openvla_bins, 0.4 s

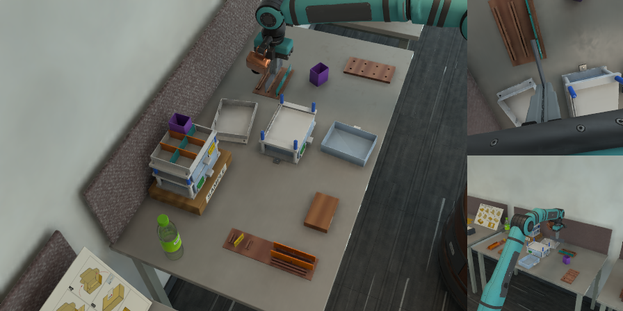R 128 -275 1567, 8 61 79, 90 30 -32, 1. Camera 1860, -8 -62 -78

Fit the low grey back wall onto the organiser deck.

121 179 77 127 127 126 0
